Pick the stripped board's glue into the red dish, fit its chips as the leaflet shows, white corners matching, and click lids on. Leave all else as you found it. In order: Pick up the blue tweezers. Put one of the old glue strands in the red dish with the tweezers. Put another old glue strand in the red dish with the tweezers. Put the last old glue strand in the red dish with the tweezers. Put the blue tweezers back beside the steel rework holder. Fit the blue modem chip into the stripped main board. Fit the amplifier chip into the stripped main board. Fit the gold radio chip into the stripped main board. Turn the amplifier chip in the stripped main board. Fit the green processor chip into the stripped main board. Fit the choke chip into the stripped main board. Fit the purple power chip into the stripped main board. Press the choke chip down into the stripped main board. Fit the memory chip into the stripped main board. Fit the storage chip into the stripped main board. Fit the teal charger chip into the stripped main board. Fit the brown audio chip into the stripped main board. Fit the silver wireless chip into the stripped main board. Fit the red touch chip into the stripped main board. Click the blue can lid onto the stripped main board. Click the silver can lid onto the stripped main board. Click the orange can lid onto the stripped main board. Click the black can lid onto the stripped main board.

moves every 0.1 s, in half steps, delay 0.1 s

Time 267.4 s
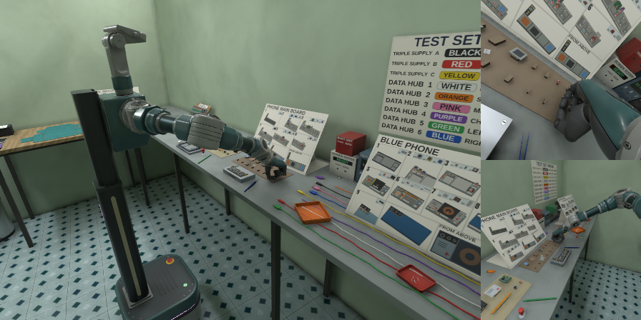C523 R532638516503600505582494557000t517538606i519557607m506543574r490540566l479539560e468555437

hold
R498502501t500499501
hold
hold
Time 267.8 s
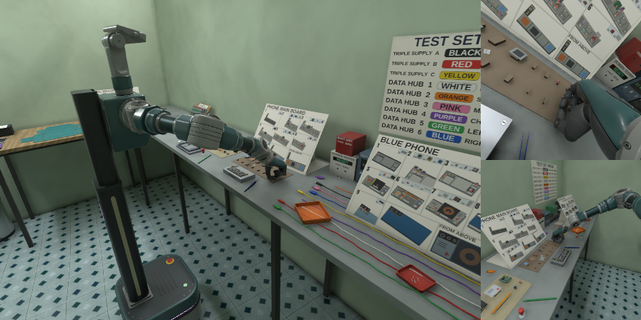C523 R532638516503600505582494557000t517538606i519557608m506543574r490540566l479539560e468555437

Rt500501501i500498500
Rt500503501i500496501
hold
Rt500499500i500500499
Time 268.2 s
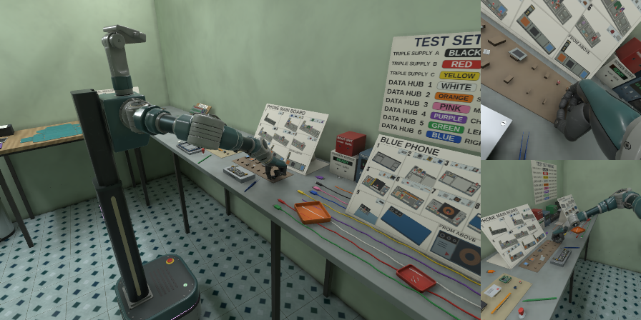C523 R532637516504600506582494557000t517539607i519555609m506543574r490540566l479539560e468555437

Rt501502498i501498498m500500498r500500498l500500498
Rm500500497r500500497
Ri500497499m500500497l501500497
Rm500500497r500500497
